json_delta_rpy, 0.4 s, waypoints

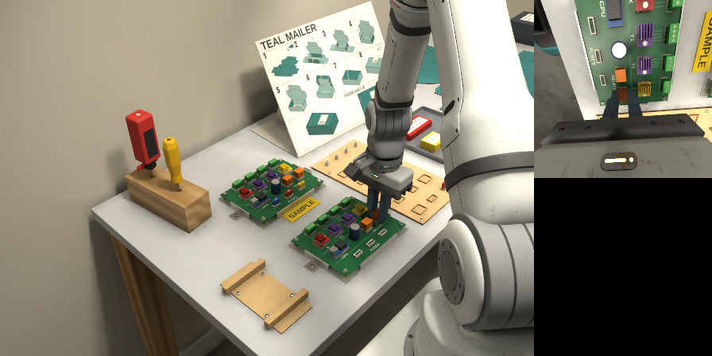R 396 -294 31, 0 0 -100, 100 0 0, 15. Base. Camera -37 409 715, 59 -55 -59, -70 -71 -4

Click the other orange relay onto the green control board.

{"arm": {"position": {"x": -0.9, "y": 0.9, "z": 0.8}, "rotation": {"roll": 0.3, "pitch": 0.0, "yaw": 0.0}, "grip": 0.27}}
